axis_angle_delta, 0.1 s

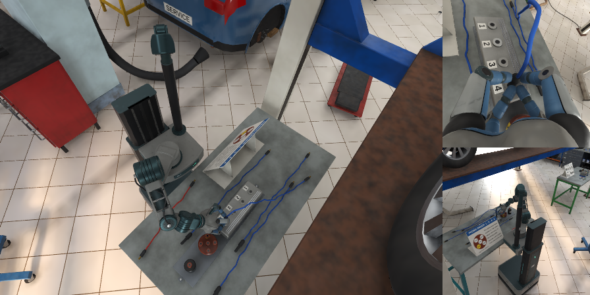R 545 -9 131, 31 65 -69, 71 -64 -29, 16, tips 0 -23 155, 22 0 155, 0 11 150, -12 0 150. Base. Camera 735 -269 1363, -36 37 -86, 67 74 4

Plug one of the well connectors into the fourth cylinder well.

position: 0.2 0.0 -0.2; rotation: 0.83 -0.56 0.00 2.2; gripper: 0.1; thumb: 0.0 0.8 -0.3; index: -1.4 -0.2 -0.7; middle: 0.0 -0.1 -0.1; ring: 0.1 0.0 -0.1
base: 0.0 0.0 0.0
